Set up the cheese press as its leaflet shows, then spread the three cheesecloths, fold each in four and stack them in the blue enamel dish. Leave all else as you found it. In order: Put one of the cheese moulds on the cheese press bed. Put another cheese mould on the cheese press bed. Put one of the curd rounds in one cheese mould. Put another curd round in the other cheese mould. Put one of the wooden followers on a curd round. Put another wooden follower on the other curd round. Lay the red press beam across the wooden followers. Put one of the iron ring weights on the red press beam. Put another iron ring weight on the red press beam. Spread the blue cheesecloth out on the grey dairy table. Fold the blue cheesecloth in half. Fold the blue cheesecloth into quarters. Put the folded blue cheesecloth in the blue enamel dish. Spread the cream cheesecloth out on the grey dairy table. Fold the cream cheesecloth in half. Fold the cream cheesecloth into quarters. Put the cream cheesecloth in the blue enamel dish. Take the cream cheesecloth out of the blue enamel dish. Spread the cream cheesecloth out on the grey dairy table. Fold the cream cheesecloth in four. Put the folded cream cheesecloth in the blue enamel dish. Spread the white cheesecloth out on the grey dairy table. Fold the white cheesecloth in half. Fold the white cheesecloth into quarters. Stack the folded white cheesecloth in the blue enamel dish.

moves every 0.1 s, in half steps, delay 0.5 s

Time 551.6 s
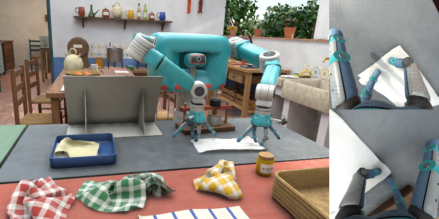C515 R538608535500600500477500597019t500484623i596500608m500516623r404500608e477516542 L604607528500600500524500403028t500521623i596500608m500479623r404500608e628529591

Rt500503501m500495500
hold
Rt500503501m500494500 Lt500500501
Rt500504501m500494500 L500502502
Rt500504500m500494499
Rt500505500m500493499 L500502502
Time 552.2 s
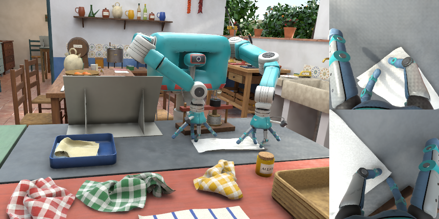C515 R538608535500600500477501597019t500484622i596500608m500516623r404500608e477516542 L604608528500600500524500403027t500520623i596500608m500480623r404500608e628530591

Rt500505500m500492499
Rt500502500 Lt500501500
Rt500502499m500495498 Lm500499501
Rt500515491i497500502m500477485r502500502
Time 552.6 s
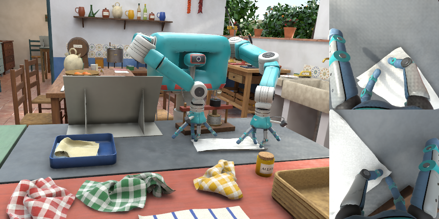C515 R538608536500600500477500597010t500489623i596500608m500512624r404500608e477516542 L604608528500600500524500403026t500520624i596500608m500480623r404500608e628530591

Rt500526482i495500504m500464470r504500504
Rt500530475i495500504m500459459r507500505 Lt500501500
Ri495500504m500462462r506500505
Ri495500504r505500504
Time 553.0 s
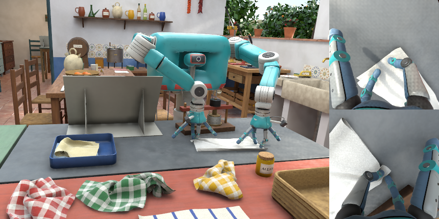C515 R538608536500600500477500597006t500491624i596500608m500510625r404500608e477516542 L604608528500600500524499403026t500520623i596500608m500480623r404500608e628530591

Ri495500504r506500504
Ri494500504
Ri494500504r504500503
R498502501i494500503r505500503
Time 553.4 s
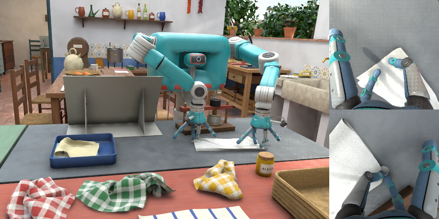C515 R538608535500600500477500597000t500494623i592500612m500506622r409500613e477516542 L604608528500600500524500403027t500520623i596500608m500480623r404500608e628530591

R498496501i494500503
R500490500500502500500i494500503r502500501
R504480499500506500500i495500503r502500501
R507474496500508500500i495500502r502500501
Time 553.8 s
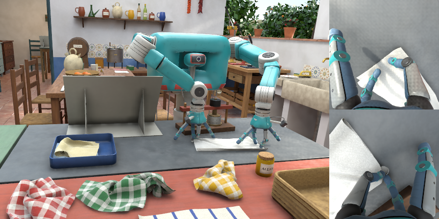C515 R538608535501600500477500597000t500494623i586500616m500506622r415500617e477516542 L604608528500600500524500403027t500520623i596500608m500480623r404500608e628530591

R510476494499510494500 Lm500498501
R510478492499516487500r502500501
R513478491498518483500r502500501
R515478489498518483500
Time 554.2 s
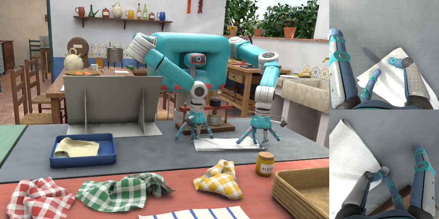C515 R538607535500600500478500598000t500493623i579500620m500506622r419500619e477515542 L604608528500600500524500403027t500520623i596500608m500480623r404500608e628530591

R517480490498518485500
R517480490498520485500
R517480490496520483500r501500500
R519482488496518483500
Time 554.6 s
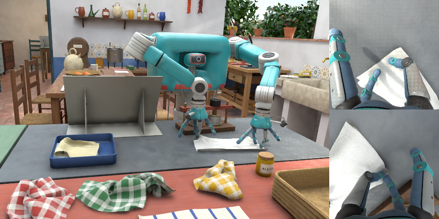C515 R540602534506600499488502599000t500493623i575500622m500506622r421500620e474513542 L604608528500600500524500403027t500520623i596500608m500480623r404500608e628530591

R521486489498518483500r501500500
R521488489500520484500r502500501
R519492488500520484500
R522494487500518484500
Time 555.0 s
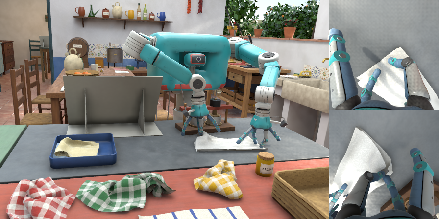C515 R544598531518598496502504600000t500493623i575500622m500506622r422500621e471512542 L604608528500600500524500403027t500520623i596500608m500480623r404500608e628530591

R524494487500518484500
R523494489499518485500
R521494489498518485500m500463463
R519494490499516487500
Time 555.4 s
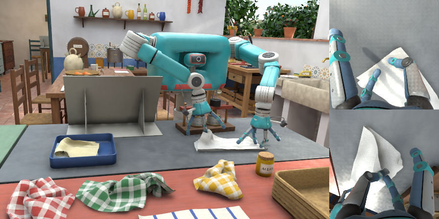C515 R549596528529595491517504598000t500493623i575500622m500506622r424500622e469513542 L604608528500600500524500403027t500520623i596500608m500480623r404500608e628530591

R514496493500512490500 Lt500501501
R512496495499508494500e506500499
R506496499499504496500 Lm500498501
R502496500
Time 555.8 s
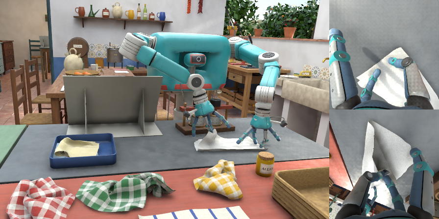C515 R554595525538591486531502595000t500493623i575500622m500506622r425500622e469515542 L604608528500600500524500403027t500520623i596500608m500480623r404500608e628530591

hold
hold
hold
R499500506
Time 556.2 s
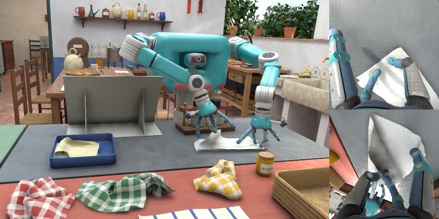C515 R557594523543588482538500592000t500493623i575500622m500506622r425500622e469516542 L604608528500600500524500403027t500520623i596500608m500480623r404500608e628530591

R500504510
R499506514 Lm500498500
R500508516
R501510515
R501512515
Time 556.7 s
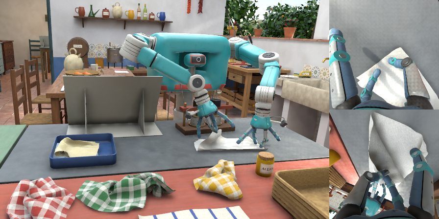C515 R557594524544588482538500592000t500493623i575500622m500506622r425500622e469516542 L604608528500600500524500403027t500520623i596500608m500480623r404500608e628530591

R500512510
R499512506 Lm500499501
R500510502 Lt500502500
R500506500
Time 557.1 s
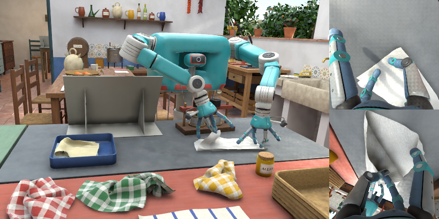C515 R557596526544588482538500592000t500493623i575500622m500506622r425500622e469518542 L604608528500600500524500403027t500520623i596500608m500479623r404500608e628530591

R500502500
Lt500502501
hold
hold
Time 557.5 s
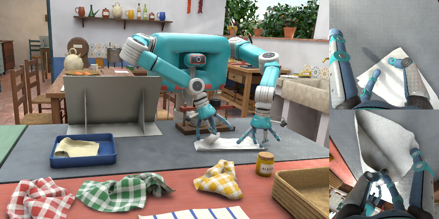C515 R557599528544588482538500592000t500493623i575500622m500506622r425500622e470520542 L604608528500600500524500403027t500520623i596500608m500479623r404500608e628530591

R498500501
R493500502
R489500503
R486500505
R484500504
R484500504i502500500
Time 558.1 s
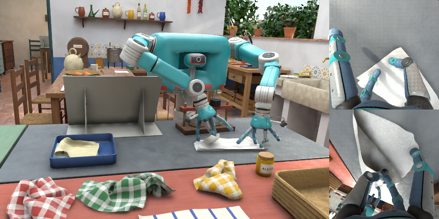C515 R557600528543588482538500592000t500493623i575500622m500506622r425500622e470520542 L604608528500600500524500403027t500520623i596500608m500480623r404500608e628530591

R484500504 Lm500499502
R484500504
R484500504e487496501
R484500504e487494501 Lm500498501
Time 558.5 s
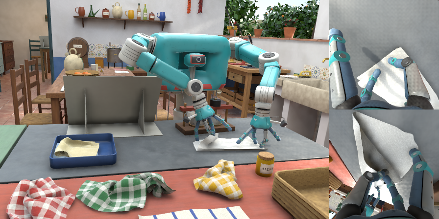C515 R555600529543588482538500592000t500493623i573500622m500506622r425500622e467520542 L604608528500600500524500403027t500520623i596500608m500480623r404500608e628530591

R484500504
R484500504
R486500505
R486500505
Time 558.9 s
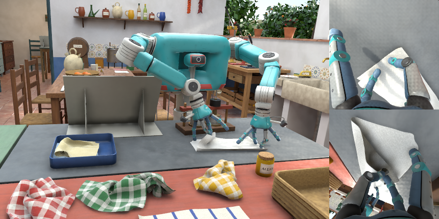C515 R552600529543588482538500592000t500493623i573500623m500506622r425500622e465519543 L604608528500600500524500403027t500521623i596500608m500480624r404500608e628530591

R489500503 Lt500500501
R493500502 Lt500500501m500497500
Lt500501500
R498500501 Lt500501500
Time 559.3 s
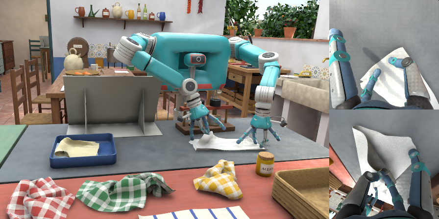C515 R550600530543588482538500592000t500493623i572500623m500506622r425500622e462519543 L604608528500600500524500403027t500521623i596500608m500480623r404500608e628530591

Lt500501500
hold
Lm500499501
R500496500
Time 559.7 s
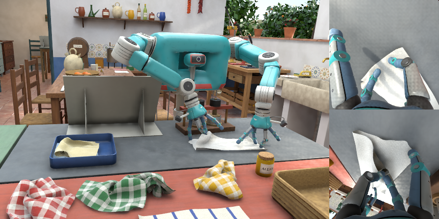C515 R548600531543588482538500592000t500493623i571500624m500506622r425500622e461519543 L604608528500600500524500403028t500520623i596500608m500479623r404500608e628530591

R500492500
R503488497 Lm500499501
R507486496
R512490493
R515494491 Lm500499501
R513498491
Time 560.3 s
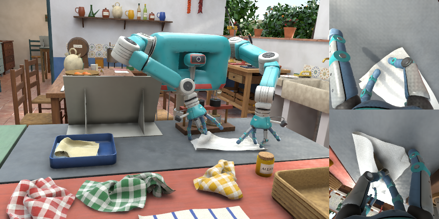C515 R548600531543588482538500592000t500493623i574500623m500506622r425500622e461518543 L604608528500600500524500403027t500520623i596500608m500479623r404500608e628530591

R510500492
R507504496 Lm500499501
R504508499
R502508500
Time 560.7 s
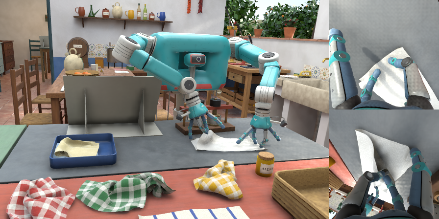C515 R550598529543588482538500592000t500493623i575500622m500506622r425500622e462518543 L604608528500600500524500403027t500520623i596500608m500479623r404500608e628530591

R500506502
Lm500499501
hold
hold
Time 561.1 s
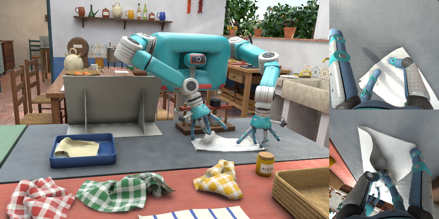C515 R551599528544588482538500592000t500493623i575500622m500506622r425500622e464519543 L604608528500600500524500403027t500520623i596500608m500480623r404500608e628530591

R496502501
R492502500
R487502501 Lt500500499
R485502501e487494501
R483502502
R483502502
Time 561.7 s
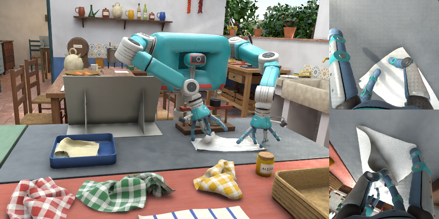C515 R551600528543588482538500592000t500493623i575500622m500506622r425500622e464519543 L604608528500600500524500403027t500521623i596500608m500480623r404500608e628530591

R483502502 Lt500500501
R484502500
R483502502 Lm500498500
R483502502
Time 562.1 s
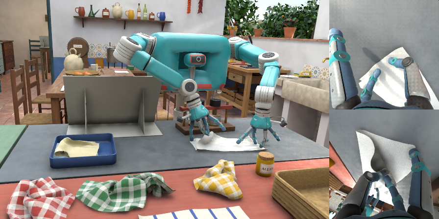C515 R549600528543588482538500592000t500493623i573500623m500506622r425500622e462518543 L604608528500600500524500403027t500521622i596500608m500480623r404500608e628530591

R481502502
R481502502
R484502500 Lm500499501
R485500501
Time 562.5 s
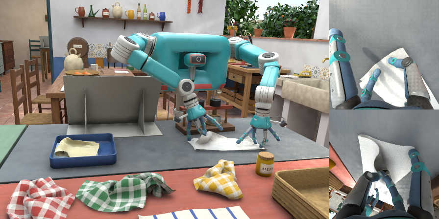C515 R546600528543588482538500592000t500493623i572500624m500506622r425500622e460518543 L604608528500600500524500403027t500520623i596500608m500480623r404500608e628530591

R487500501
R491500502
hold
hold
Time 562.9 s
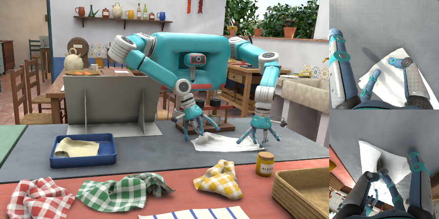C515 R543600528544588482538500592000t500493623i572500624m500506622r425500622e457518544 L604608528500600500524500403027t500520623i596500608m500479623r404500608e628530591

hold
R498494500
R502488500
R510484502t500527479m500465467
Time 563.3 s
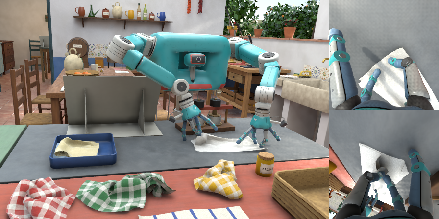C515 R542600528543588482538500592000t500493623i572500623m500506622r425500622e455517544 L604608528500600500524500403027t500520623i596500608m500480623r404500608e628530591

R517486506t500522484i499500500m500470476r501500500
R523492508i499500500m500470475 Lm500499501
R525496508t500523483i500500499m500469474e524496496 L500502502
R527496509m500468473r499500500e526500496
R527498507t500524482i501500500m500468472e528504496
R527498507i501500500m500467471 L500504502t500501500
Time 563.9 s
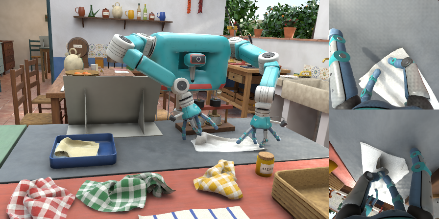C515 R543598528544588482538500592000t500493623i575500622m500506622r425500622e456517544 L604608528500600500524500403027t500520623i596500608m500480623r404500608e628530591

R525498508t500525481
R525496508m500466469
R525498506t500526480
R519506505t500526479m500465468 Lt500501501
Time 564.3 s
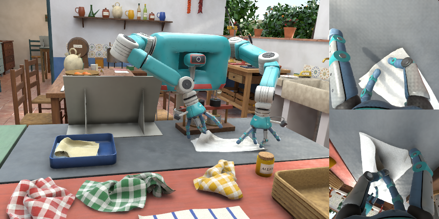C515 R548598530544588482538500592000t500493623i574500622m500506622r425500622e462517543 L604608528500600500524500403027t500520623i596500608m500480623r404500608e628530591

R509512504t500527479m500465467
R502514500t500527478m500464466
R500510500t500528477m500464465
R500506502m500463464
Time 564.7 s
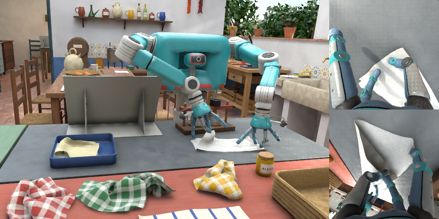C515 R554598531544588482538500592000t500493623i575500622m500506622r425500622e467518542 L604608528500600500524500403027t500520623i596500608m500480623r404500608e628530591

R500506502t500529476m500463463
hold
hold
R498502501
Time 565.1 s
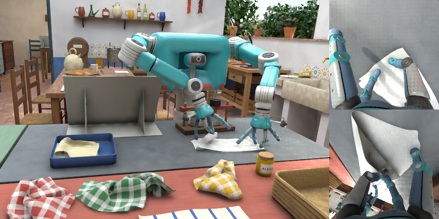C515 R556600532544588482538500592000t500493623i576500622m500506622r425500622e468520542 L604608528500600500524500403027t500520623i596500608m500480623r404500608e628530591

R498500500
R499496498
R497492495
R495494495 Lt500502500
R494498492
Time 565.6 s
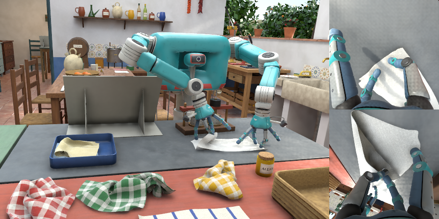C515 R556600532543589482538500592000t500493623i575500622m500506622r425500622e468520542 L604608528500600500524500403027t500520623i596500608m500480623r404500608e628530591

R495502495
R499506498 Lm500498501
R500506500 Lt500501501
R498506500
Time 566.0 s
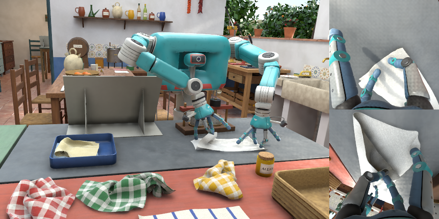C515 R555599531543588482538500592000t500493623i575500622m500506622r425500622e467520542 L604608528500600500524500403027t500520623i596500608m500480623r404500608e628530591

hold
hold
R496506501
R493506502
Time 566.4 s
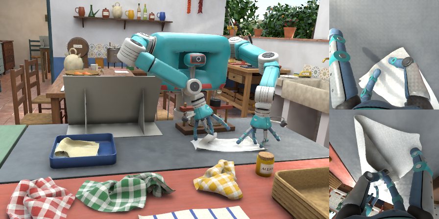C515 R555600530543588482538500592000t500493623i575500622m500506622r425500622e467520543 L604608528500600500524500403027t500521623i596500608m500480623r404500608e628530591

R489506501 Lt500501501
R487506503
R485506502e487502501
R485506502e487500501
R487506503e487502501
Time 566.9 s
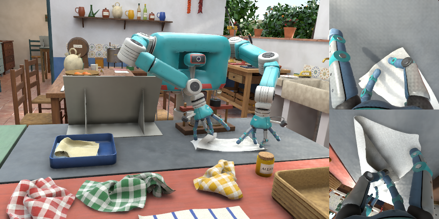C515 R554600530543589482538500592000t500493623i573500622m500506622r425500622e467520543 L604608528500600500524500403027t500521623i596500608m500480623r404500608e628530591

R485506502
R484506504
R484506504
R487506503 Lt500501500
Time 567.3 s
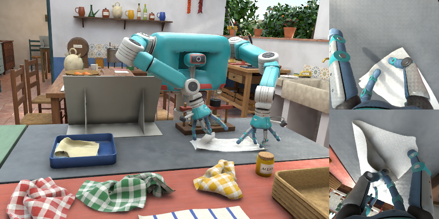C515 R552600531543589482538500592000t500493623i570500624m500506622r425500622e465519543 L604608528500600500524500403027t500520623i596500608m500480623r404500608e628530591

R487504503
R487504503
hold
R494504501
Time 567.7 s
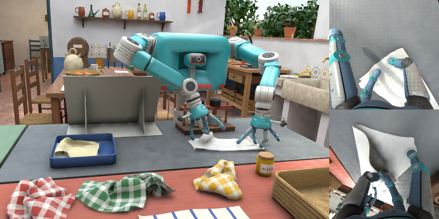C515 R550600531543588482538500592000t500493623i568500624m500506622r425500622e463519543 L604608528500600500524500403027t500520623i596500608m500480623r404500608e628530591

hold
hold
hold
R494506501 Lm500498502
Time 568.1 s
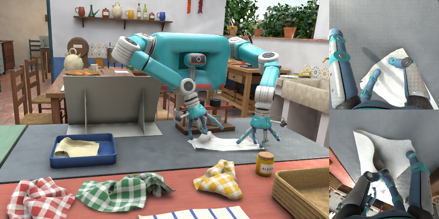C515 R548600532543588482538500592000t500493623i567500625m500506622r425500622e461519543 L604608528500600500524500403027t500520623i596500608m500480623r404500608e628530591

R489506501
R485504502
R483504502
R484504500
R484504500
R483504502 Lm500497501
